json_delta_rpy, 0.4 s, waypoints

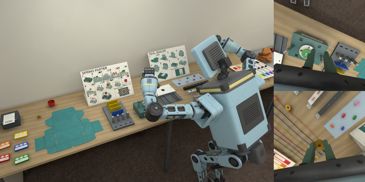R 531 -444 1003, 0 0 -100, 68 74 -1, 25. L 448 401 1010, -1 1 -100, 4 100 1, 25. Base. Camera -563 1241 2002, 66 -48 -58, -59 -80 -1

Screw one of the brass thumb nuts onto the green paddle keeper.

{"right": {"position": {"x": -18.2, "y": 164.2, "z": 8.0}, "grip": 0.13}, "left": {"position": {"x": -1.9, "y": 1.2, "z": 0.7}, "rotation": {"roll": 0.0, "pitch": 0.0, "yaw": 2.3}}, "base": {"forward": 0.0, "left": 0.1, "turn_left": 0.0}}
